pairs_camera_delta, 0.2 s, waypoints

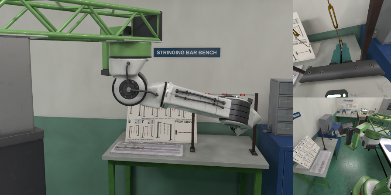R 498 120 1551, 14 13 98, 99 3 -15, 7. Base. Camera 1337, 0 -99 -14

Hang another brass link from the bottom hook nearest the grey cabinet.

position x=+0 y=+0 z=+0 grip=+15 | base forward=+0 left=+0 turn_left=+0.0
